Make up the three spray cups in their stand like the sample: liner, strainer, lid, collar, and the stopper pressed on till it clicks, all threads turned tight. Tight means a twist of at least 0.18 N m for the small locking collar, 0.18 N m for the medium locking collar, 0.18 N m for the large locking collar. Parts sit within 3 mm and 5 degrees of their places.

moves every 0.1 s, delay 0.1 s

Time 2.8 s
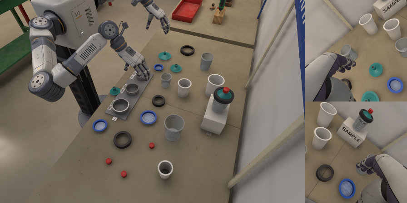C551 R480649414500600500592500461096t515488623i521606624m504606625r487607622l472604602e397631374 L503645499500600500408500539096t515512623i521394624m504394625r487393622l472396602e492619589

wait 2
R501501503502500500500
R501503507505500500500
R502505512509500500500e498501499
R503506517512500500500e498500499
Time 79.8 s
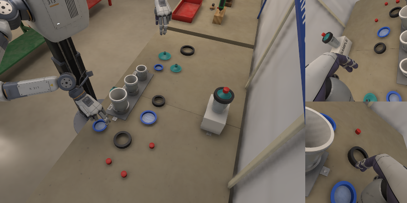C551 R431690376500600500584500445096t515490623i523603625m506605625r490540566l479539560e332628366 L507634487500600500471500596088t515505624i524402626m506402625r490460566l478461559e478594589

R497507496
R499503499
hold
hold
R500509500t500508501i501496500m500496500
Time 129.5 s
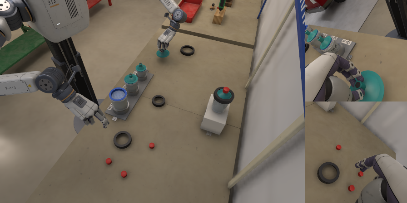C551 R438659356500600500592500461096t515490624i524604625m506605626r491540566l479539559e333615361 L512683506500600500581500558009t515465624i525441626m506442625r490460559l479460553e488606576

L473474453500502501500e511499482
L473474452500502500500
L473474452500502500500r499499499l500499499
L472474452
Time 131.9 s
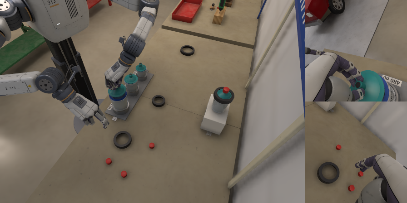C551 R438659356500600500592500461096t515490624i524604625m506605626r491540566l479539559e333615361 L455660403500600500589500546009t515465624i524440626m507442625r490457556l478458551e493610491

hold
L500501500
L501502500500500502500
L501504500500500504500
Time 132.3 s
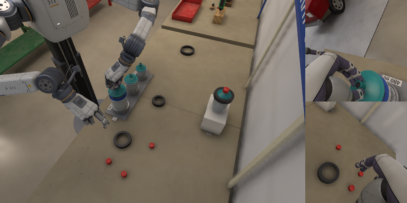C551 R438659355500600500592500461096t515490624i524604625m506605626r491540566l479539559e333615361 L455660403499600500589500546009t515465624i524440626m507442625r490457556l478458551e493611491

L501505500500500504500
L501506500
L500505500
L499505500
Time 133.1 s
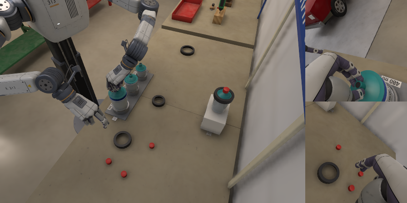C551 R438659355500600500592500461096t515490624i524604625m506605626r491540566l479539559e333615361 L455664403496600500589504546009t515465624i524440626m507442625r490457556l478458551e492614491

L500505500
L500505500
L500506500
L500505500
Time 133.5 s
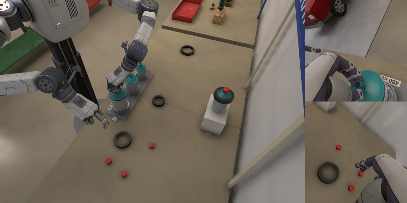C551 R438659355500600500592500461096t515490624i524604625m506605626r491540566l479539559e333615361 L455666403496600500589504546009t515465624i524440626m507442625r490457556l478458551e492616491

L500503500
L500500500
hold
hold
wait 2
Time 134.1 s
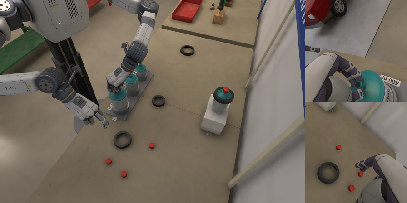C551 R438659356500600500592500461096t515490624i524604625m506605626r491540566l479539559e333615361 L455667403496600500589504546009t516465624i524440626m507442625r490457556l478458551e492616491

hold
L501501500t501489497i499507498m500505498
Lt500497499i500502499m500501499
Lt500502500i500498500m500498500
Lt500504500i499496500m500496500
L500500500t500506500i499494500m500493500r500501501l500500501
L500498500t500518500i499482500m500481500r500502504l501502503
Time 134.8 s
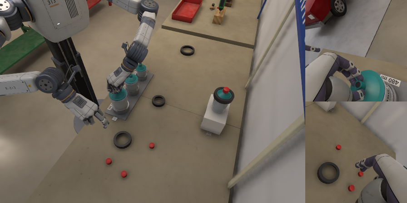C551 R438659355500600500592500461096t515490624i524604625m506605626r491540566l479539559e333615361 L455667403496600500589504546018t515469625i524436626m507437625r490457556l478458551e492616491

L499492500500500498500t500527500i500473500m500472500l501502505
L500485500500499496500t500534500i500467500m500466500r500501506l500501503
L507479502500496496500t500527499i500476499m500474500l500500502
L516478504500490498500i500487498r500500504l500500502
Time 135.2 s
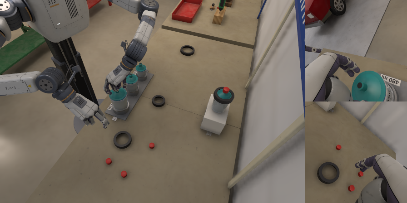C551 R438659355500600500592500461096t515490624i524604625m506605626r491540566l479539559e333615361 L455663403499600500588501547082t515501625i524403627m507404626r490459561l478460555e493612492

L531487507500482500500r500500502
L542501510500476501500r500500502l500500502
L549517513500472500500e513501535
L550528513500471500500l501500502e510505533
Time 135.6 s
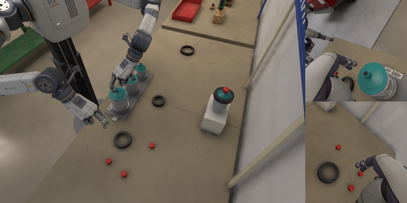C551 R438659355500600500592500461096t515490624i524604625m506605626r491540566l479539559e333615361 L471661407500600500570500572096t515510624i524396625m507396626r490459565l478460558e498611503

L548535512500472500500r500501501e507508530
L547538511500472500500
L546539510500473499500l500501501
L545539510500473500500
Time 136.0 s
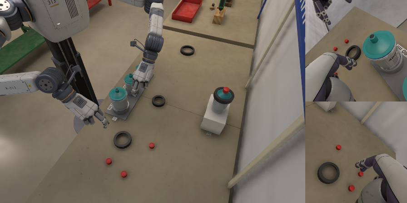C551 R438659355500600500592500461096t515490624i524604625m506605626r491540566l479539559e333615361 L487674412500600500542500591096t515510624i524396625m507396626r490460566l479460559e499615514

L542538510500475500500
L537535509500479499500
L526527507500485499500
L516518503499491499500
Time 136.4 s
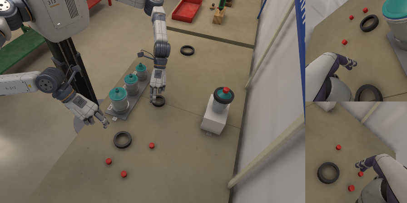C551 R439659356500600500592500461096t515490624i524604625m506605626r491540566l479539559e333615361 L503688416500600501511500599096t515510624i524396625m507396626r490460566l478461560e499620518

L506509501
L502503500500499500500
hold
hold
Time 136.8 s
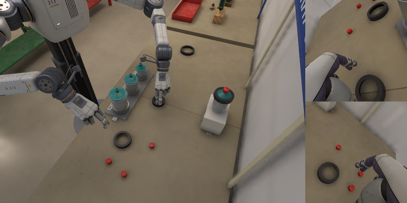C551 R438659355500600500592500461096t515490624i524604625m506605626r491540566l479539559e333615361 L506691416500600500505500600096t515510624i524396625m507396626r490460566l478461560e498621518

L499508500t500492501i500505501m500504500e499501499
L499517501e498505497
L500524501i500505500m500504500
L501523500i500504500m500504500
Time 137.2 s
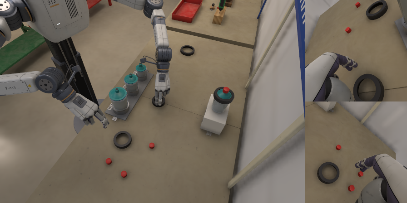C551 R438659356500600500592500461096t515490624i524604625m506605626r491540566l479539559e333615361 L506696416500600500505500600088t515503625i524401626m507399625r490460566l478461560e497623517

L500518500t500499500i500499500m500501500
L500513500t500492501i500502501m500503500r500500499l501500498
Lt500498500i500501500m500501500r500499500l501500500
L500502500t500492501i500505500m500504500r500499498l500499498
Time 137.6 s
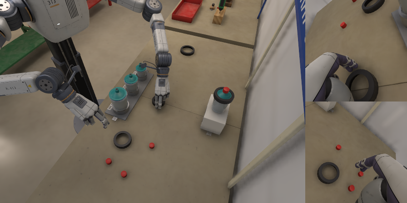C551 R438659355500600500592500461096t515490624i524604625m506605626r491540566l479539559e333615361 L506702416500600500506500600081t515499625i524403626m507402625r490460565l479461559e496626516

Lt500505499i500500499m500501500r500500501l500500501
hold
hold
Lt500496500i500505500m500505500
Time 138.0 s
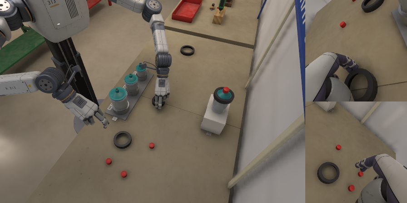C551 R438659355500600500592500461096t515490624i524604625m506605626r491540566l479539559e333615361 L506703416500600500506500600083t515501624i524404625m507404625r490460566l479461560e496626516

Lm500505500
L501501500i500505500m500505500
Lt500496500i500505500m500505500
Lt500496500i500505500m500505500
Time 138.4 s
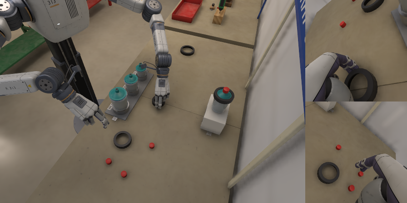C551 R438659355500600500592500461096t515490624i524604625m506605626r491540566l479539559e333615361 L506703416500600500505500600072t515497625i524410625m507409625r490460566l479461560e496626516

Lt499500500i500501500m500505500
Lt500496500i500502500m500502499
Lt501482500i500508500m500507499r500500498l500499498
Lt502470497i499514500m499512498r500500497l501500497
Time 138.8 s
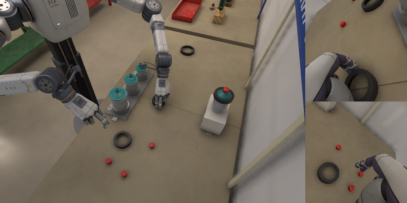C551 R438659355500600500592500461096t515490624i524604625m506605626r491540566l479539559e333615361 L506703416500600500506500600067t515495625i524412625m507412625r490460565l479461559e496626516

Lt502467496i499516500m499515498r500500497l501500497
L500496500t502467495i499518499m500517497r500500497l501500497
L500489501t501468495i499519498r500500497
L502480507500497500500r500500497l500500498
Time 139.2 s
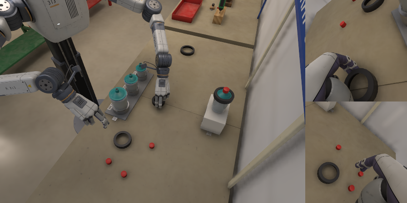C551 R438659355500600500592500461096t515490624i524604625m506605626r491540566l479539559e333615361 L506700417500600500505500600066t515494625i524413625m507413625r490460561l479461555e496625516

L504472517500492500500i498518499r500500497l500500498
L507468531500486500500
L508469543500480500500t502466495r500499497l500499498
L505470551500476500500
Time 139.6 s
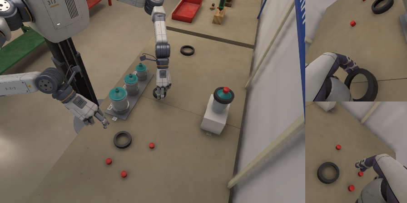C551 R438659355500600500592500461096t515490624i524604625m506605626r491540566l479539559e333615361 L508690427500600500488500599066t515494625i524413625m507413625r491460559l479460553e500618530

L498470552500473500500
L490468550500471500500r499499499l500499499e496485550
L481468546500470501500
L472468541500471501500
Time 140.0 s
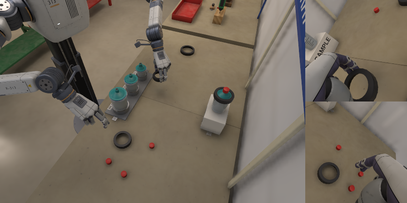C551 R438659356500600500592500461096t515490624i524604625m506605626r491540566l479539559e333615361 L505677447500600499452501588066t515494625i524413625m507413625r490459557l478459552e498612550

L463470536501471501500t503467495r500499499l500499499
L457477531501472500500
L454488524501474500500
L459503517501479501500e502512484
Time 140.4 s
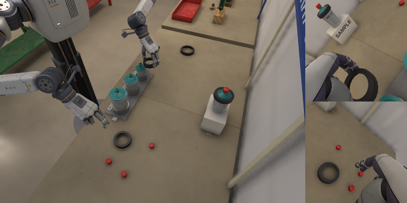C551 R438659356500600500592500461096t515490624i524604625m506605626r491540566l479539559e333615361 L489668460501600499423501564066t516494625i524413625m506413625r490458556l478458551e497613555

L469519511501486501500
L482527505501492501500
L491526502
L498518501
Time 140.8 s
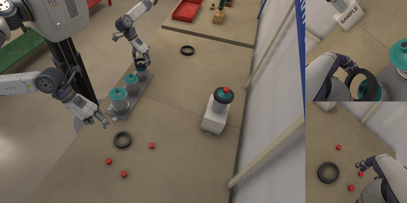C551 R438659355500600500592500461096t515490624i524604625m506605626r491540566l479539559e333615361 L481676463500600499415500552066t516494625i524413625m506413625r490458556l478458551e496619551

hold
hold
hold
L497502498505500494500
